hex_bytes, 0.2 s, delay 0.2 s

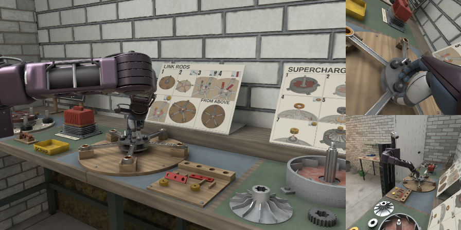R -150 308 1013, -4 100 1, -30 -2 96, 31, tips 13 17 104, 20 61 106, 5 60 105, -8 34 53, -18 33 47. Base. Camera 384, 0 22 98, 100 1 0

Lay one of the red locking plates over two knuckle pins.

8078067268008008009E180080080080080080080080080080080080D7F4801808800800800
